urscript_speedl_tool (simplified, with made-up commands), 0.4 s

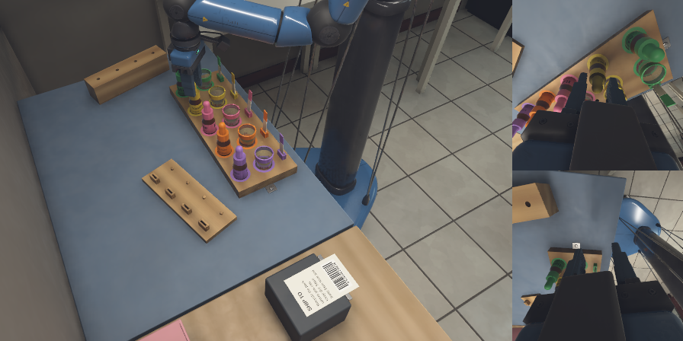R -165 647 1074, 0 100 0, 71 0 70, 46. L -161 683 839, 0 100 0, 28 0 96, 35. Base. Camera 792, 0 77 63, 100 0 0

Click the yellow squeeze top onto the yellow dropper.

right: speedl(in_tool([0.000, 0.000, 0.000, 0.00, 0.00, 0.00]), a=5)
right: rq_move(131)
left: speedl(in_tool([0.001, 0.000, -0.011, 0.00, 0.00, 0.00]), a=5)
left: rq_move(161)
set_base([0.000, 0.000, 0.000])
